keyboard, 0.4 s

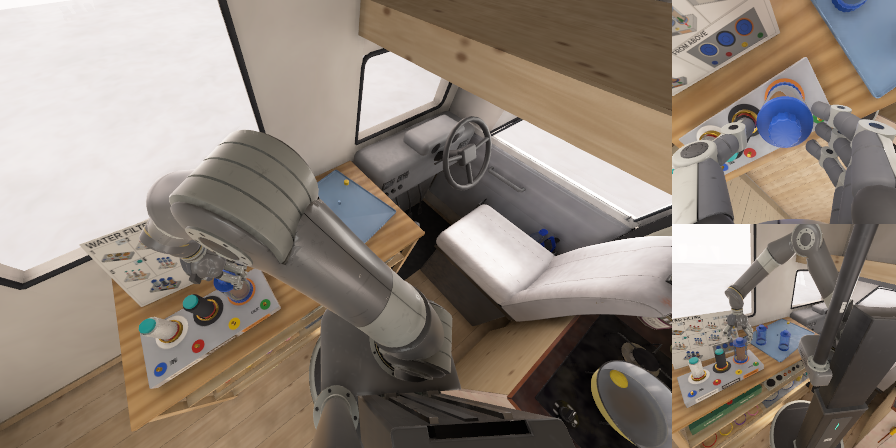R -359 694 252, 0 100 0, 100 0 -1, 83, tips 0 -53 176, 30 44 178, 0 54 178, -30 44 178. Base. Camera 897, 0 84 55, 100 0 0

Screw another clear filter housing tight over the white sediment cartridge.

> d64 r46 w35 q18 z24 thumb 0 -10 0 index 0 17 0 middle 0 8 0 ring 0 17 0
